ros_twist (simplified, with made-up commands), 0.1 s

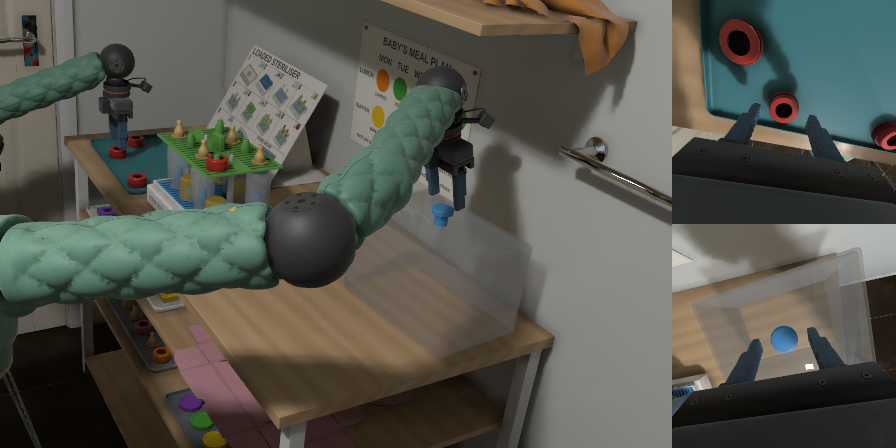R 930 -104 243, 25 6 -97, 24 -97 0, 64. L 405 743 52, 0 0 -100, 22 -98 0, 64. Camera 257 -1306 798, 33 85 -42, 94 -31 10

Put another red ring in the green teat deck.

right_twist: {linear: {x: 0.000, y: 0.002, z: 0.000}, angular: {x: 0.00, y: 0.00, z: 0.00}}
right_gripper: {position: 0.064}
left_twist: {linear: {x: -0.003, y: -0.003, z: -0.026}, angular: {x: 0.00, y: 0.00, z: 0.00}}
left_gripper: {position: 0.064}
